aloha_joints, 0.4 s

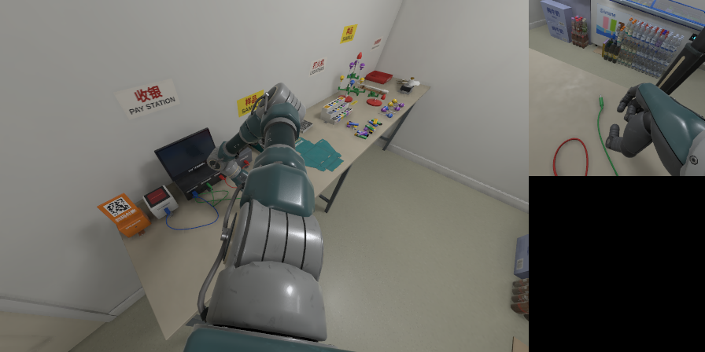R joints 16 93 -63 87 -83 86 37, 150 -572 920, -24 -33 -92, -80 60 -1, 12, tips 17 28 106, 18 67 108, 6 43 74, -10 40 66, -22 39 60. Torso joints 824. Base. Head -83 48. Camera 60 -86 1545, 8 -67 -74, -99 -12 0
[0.284, 1.618, -1.100, 1.518, -1.443, 1.506, 0.650, 0.13, 0.017, 0.028, 0.106, 0.018, 0.067, 0.108, 0.006, 0.043, 0.074, -0.010, 0.040, 0.066, -0.022, 0.039, 0.060, 0.824, 0.000, 0.000, 0.000, -1.452, 0.829]

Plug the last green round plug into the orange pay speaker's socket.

[0.219, 1.584, -1.169, 1.248, -1.113, 1.441, 0.663, 0.13, 0.017, 0.028, 0.106, 0.018, 0.067, 0.108, 0.006, 0.043, 0.074, -0.010, 0.040, 0.066, -0.021, 0.039, 0.060, 0.824, 0.000, 0.000, 0.000, -1.451, 0.829]
